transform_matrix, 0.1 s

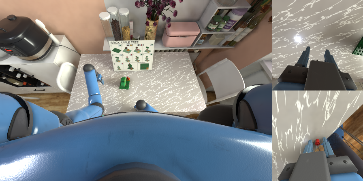R 233 -41 19, 0 0 -100, -64 -77 0, 36. L 508 335 73, 0 0 -100, -13 -99 0, 52. Base. Camera 88 -2 857, 38 -1 -92, -3 -100 0
right matrix: 0.765 -0.644 0.002 0.233 -0.644 -0.765 0.002 -0.041 0.000 -0.002 -1.000 0.019; gripper: 0.036
left matrix: 0.992 -0.127 0.000 0.508 -0.127 -0.992 0.003 0.335 0.000 -0.003 -1.000 0.073; gripper: 0.052
base: 0.000 0.000 0.000

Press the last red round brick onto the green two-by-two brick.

right matrix: 0.765 -0.644 0.003 0.233 -0.644 -0.765 0.003 -0.041 0.000 -0.004 -1.000 0.019; gripper: 0.000
left matrix: 0.992 -0.127 -0.001 0.508 -0.127 -0.992 0.004 0.335 -0.002 -0.003 -1.000 0.073
